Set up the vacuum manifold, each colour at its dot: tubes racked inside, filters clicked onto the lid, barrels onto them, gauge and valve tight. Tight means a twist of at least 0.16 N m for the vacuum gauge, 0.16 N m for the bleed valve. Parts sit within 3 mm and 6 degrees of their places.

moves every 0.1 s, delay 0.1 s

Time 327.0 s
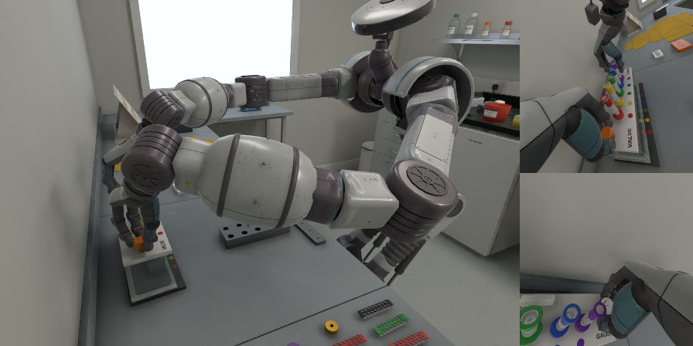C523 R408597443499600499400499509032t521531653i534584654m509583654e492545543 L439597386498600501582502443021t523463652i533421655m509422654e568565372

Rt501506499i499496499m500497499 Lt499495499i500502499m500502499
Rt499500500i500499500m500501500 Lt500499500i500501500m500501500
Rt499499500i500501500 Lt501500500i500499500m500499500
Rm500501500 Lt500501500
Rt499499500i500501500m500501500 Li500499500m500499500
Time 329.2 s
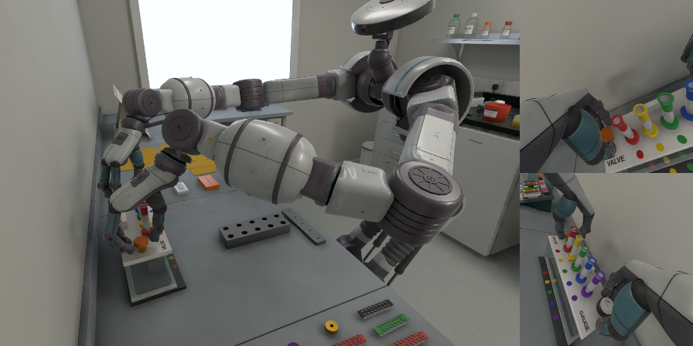C523 R408597444499600499462499407044t521526653i534590655m509590654e489550555 L439597387498600500578501562034t522469653i534415655m509415654e571565371

R499501499500475500500e509487464 L499500500499474499500
R500499500500477500500 L499500501499477499500
R501498500500486500500 L500499501499486499500
hold
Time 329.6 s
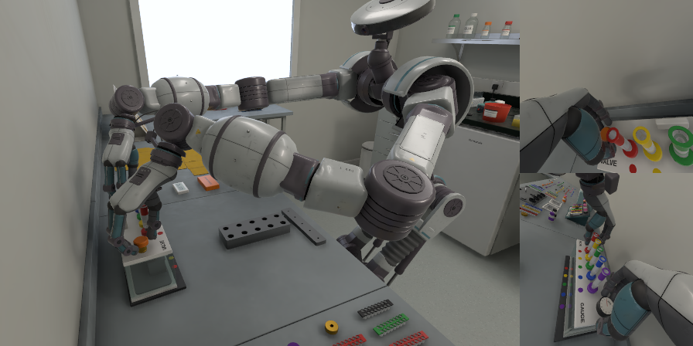C523 R408597444500600498496498400044t521526653i534590655m509590654e493547540 L439597386499600499552501585034t522469653i534415655m509415654e562567376

hold
hold
L500501500500500500500
Ri499499500 Li500501500
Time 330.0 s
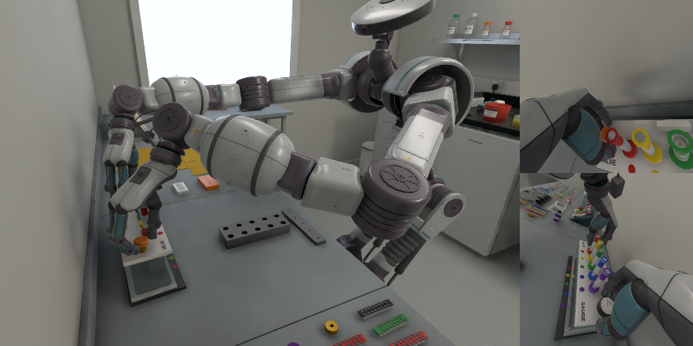C523 R408597444500600498497498400044t521526653i534590655m509590654e494546538 L439597387500600499551501586034t522469653i534415655m509415654e561567377

Rt500504500i499496500m500496500 Lt500497500i500504500m500503500
Rt500505500i500495500m500495500 Lt500496500i500505500m500504500
Ri500495500 Li500506500m500504500
Rt500503500i500498500m500495500 Lt500497500i500506500m500504500
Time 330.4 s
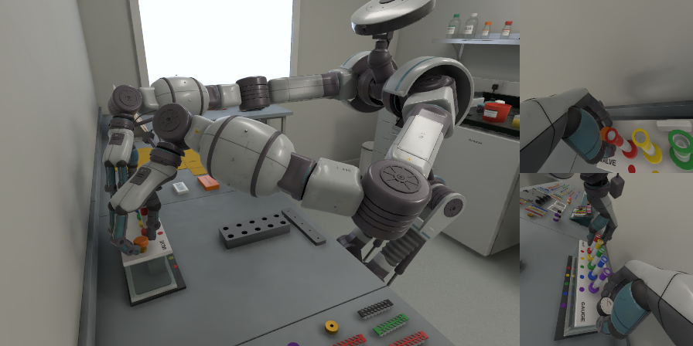C523 R408597444500600499497499400037t521529653i534586655m509586654e494546538 L439597386499600499551501586027t522466653i534419655m509418654e561567377

Rt500503500i500501500m500501500 Lt499497500i500501499m500504500
Rt500501500i500498500m500499500 Lt499500500i500500499m500504500
Rt501506499i499495499m500497499 Li500502499m500499500
Rt501508498i499493498m500495498 Lt500495499i499506499m500502499
Rm500495498 Lt501490498i499507499m500504498
Rt501509498i499493498m500494498
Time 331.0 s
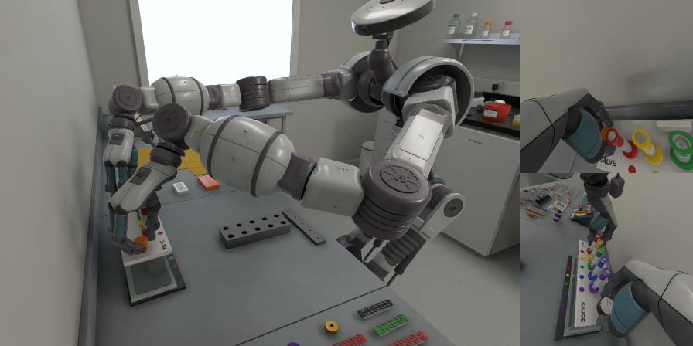C523 R408597444500600499497499400033t521531653i534585654m509585654e494546538 L439597386500600499551501586023t521465653i534422654m509421654e561567377

R499499500500506500500i499493499e495497515 L500500500500507500500
R499499500500516500500 L500500500500517500500t501491498i499506499m500504499
R501500501500523500500t501510498 L501500500500523500500e520495487
R501500501500525500500t501512498 L501500500500525500500t501489497
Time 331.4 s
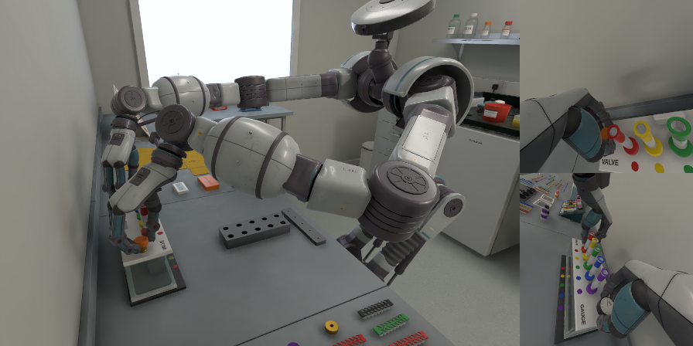C523 R408597444500600499482499402033t521531653i534584655m509584654e492546544 L439597386500600498563501577021t522464653i534422655m509422654e563567375

R501500501499526500500t501513497i499492498m499494498 L501500500501527500500t501487497i499508498m500505498
R500501500499529500500e494484526 L501501499501530501500e521495488
R500501500500532501500 L500501500501532501500e519491488
R500501501500533501500e498481509 L501500499501533501500
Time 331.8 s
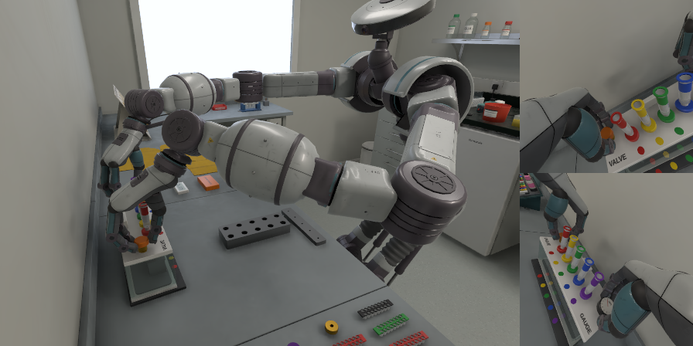C523 R408597444500600499445499417032t521532653i534584655m509584654e488542557 L439597386499600498589501546021t522463653i534423655m509422654e572565370

R500501500500534500500e500497501 L500501499501535500500
R500501500500537500500e501511492 L499501499501537500500
R500501499501538500500e504518482 L499501499501538500500
R500501499501538501500 L499501498501539501500
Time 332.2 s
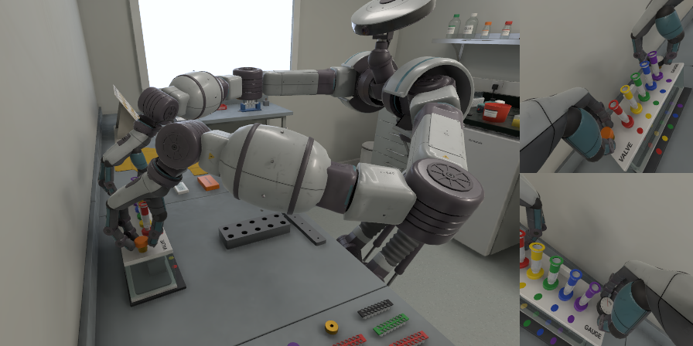C523 R408597444499600499411499455032t521532652i534584655m508584654e488540558 L439597386499600499600501496021t523463653i534423655m509422654e576563367

R500501499501539501500 L499501498501539500500
R500501499501536501500 L499501499501536500500
R500501500501523500500 L499501499501523500500
R500501500501509500500 L499501500500509500500
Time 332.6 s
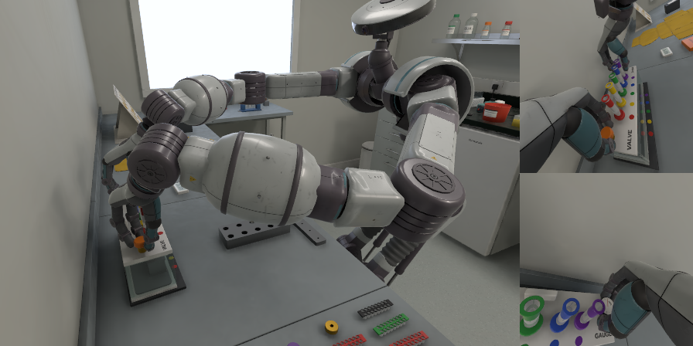C523 R408597443498600499400498505032t521532652i534584654m508584654e491542546 L439597386498600501584502446021t523463653i534423655m509422654e570564370

hold
hold
hold
Rt501508499i499495499m500497499 Lt500493498i499505498m500503499
Rt500501500i500499500m500499500 Lt500499500i500501500m500501500
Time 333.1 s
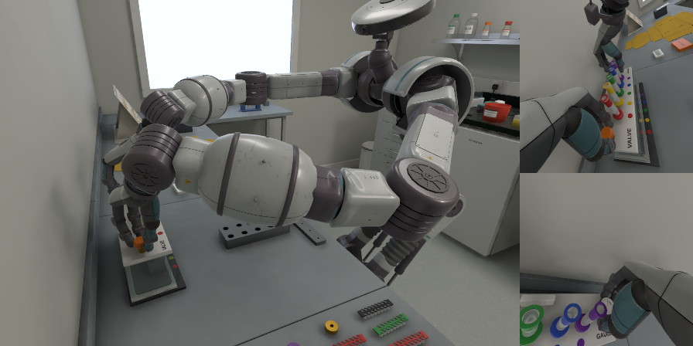C523 R408597443498600500400498508032t521531653i534584655m508584654e492542543 L439597386499600500582501443021t523464653i534422655m509422654e569564371

Rt500499500i500501500m500501500 Lt500501500i500499500m500499500
hold
Rt500499500i500501500m500501500 L500501500t500501500i500499500m500499500
Ri500501500m500501500 Li500499500m500499500
Rt500497500i500504500m500504500 L500500500t500504500i500496500m500495500
Rt500496500 Lt499506500i499492500m500493500
Rt500497500 Lt499505500i499494500m500495500
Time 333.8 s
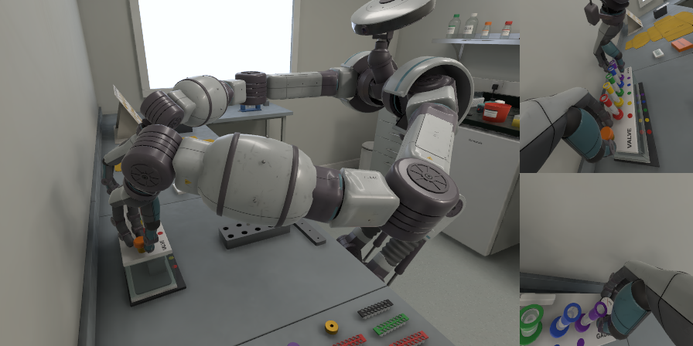C523 R408597443498600500400498508039t521528653i534588655m508587654e492542543 L439597386499600500582501443029t523467653i535419655m509418654e569564371

Ri500502500 Lt499501500i499497499m500499500
R500500500500494500500m500501500 L500500500500494500500
R500500500500479500500t501500500 L500500500500479500500i500501500
R499500502500466500500e490504533 L501500501500467500500
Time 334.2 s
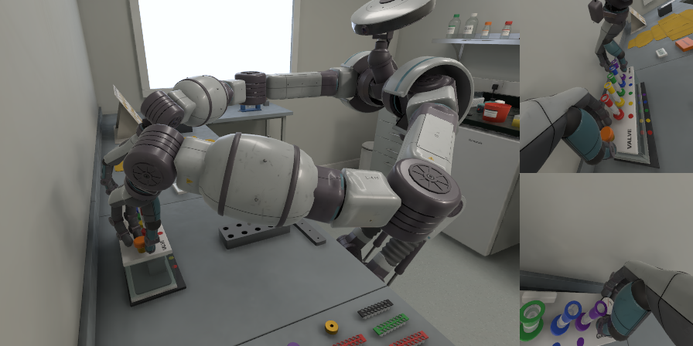C523 R408597443498600500400498501043t521526653i534590655m508589654e492542544 L439597386499600500586501449035t522470653i533414654m509415654e569564371

R499499503500461499500e492500535 L501499502500461500500e517505493
R500498502499460499500 L501499503500460500500e510511498
R499499501498460499500e495500521 L500501501500460501500
R499501500498462499500e497496512 L499501500499462501500
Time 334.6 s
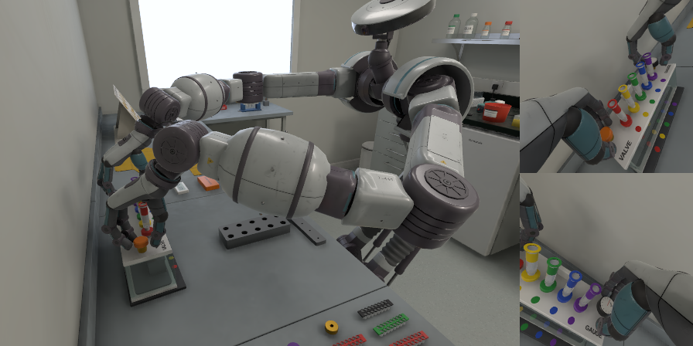C523 R409597444499600501415499448044t521526653i534590655m508590654e489543556 L439597387499600500600501503034t521469653i534415655m509415654e575566368

R498498500499465500500 L499500500499465500500
R499498500499467500500 L500499501499466500500
R499500501499469499500 L500500501499468499500
R499500500499472499500 L499501501499471499500
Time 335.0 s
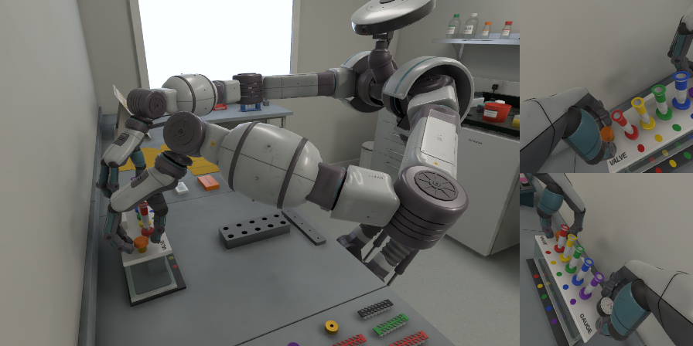C523 R408597444498600500451499413044t521526653i534590655m508590654e488545558 L439597386498600500585502552034t521469653i534415655m509415654e573567370

R499500500500474499500 L499501500499473499500
R499500499500474500500 L500501500499474499500
R500500499500476500500 L500500500499476499500
R501500500500484500500 L500500500499484499500
